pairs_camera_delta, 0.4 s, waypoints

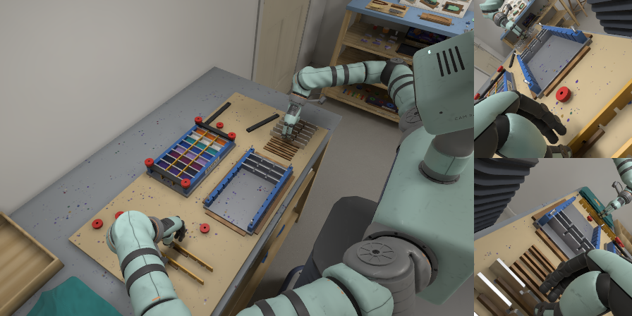R 190 -87 1090, -5 68 73, -53 60 -59, 10, tips 13 28 105, 20 51 105, 5 51 105. L -163 217 779, -5 68 74, -54 60 -59, 11, tips 12 -27 105, 20 -51 105, 6 -51 105. Base. Camera 784, 5 -68 -73

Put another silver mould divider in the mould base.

R: position x=-2 y=+11 z=+12 rotation rx=+0.0 ry=+0.0 rz=-0.1 grip=-1 thumb thumb_x=+0 thumb_y=+0 thumb_z=+0 index index_x=+0 index_y=+0 index_z=+0 middle middle_x=+0 middle_y=+0 middle_z=+0 | L: position x=+0 y=+0 z=+0 grip=+1 thumb thumb_x=+0 thumb_y=+0 thumb_z=+0 index index_x=+0 index_y=+0 index_z=+0 middle middle_x=+0 middle_y=+0 middle_z=+0 | base forward=+0 left=+0 turn_left=+0.0
